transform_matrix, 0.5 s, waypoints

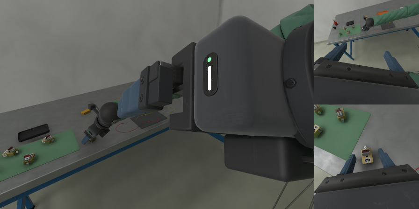R 984 -256 23, 67 -23 -71, -32 -95 0, 66. L 610 169 372, 53 -70 -49, -85 -39 -36, 110. Camera 619 333 463, 7 -90 -43, -100 -5 -5
right matrix: 0.670 -0.316 0.671 0.984 -0.222 -0.949 -0.225 -0.256 0.708 0.002 -0.706 0.023; gripper: 0.066
left matrix: -0.061 -0.847 0.528 0.610 -0.604 -0.390 -0.695 0.169 0.795 -0.361 -0.488 0.372; gripper: 0.110

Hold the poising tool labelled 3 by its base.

right matrix: 0.670 -0.316 0.672 0.984 -0.222 -0.949 -0.225 -0.256 0.708 0.002 -0.706 0.022; gripper: 0.002
left matrix: -0.061 -0.847 0.529 0.609 -0.604 -0.390 -0.695 0.169 0.795 -0.362 -0.487 0.372
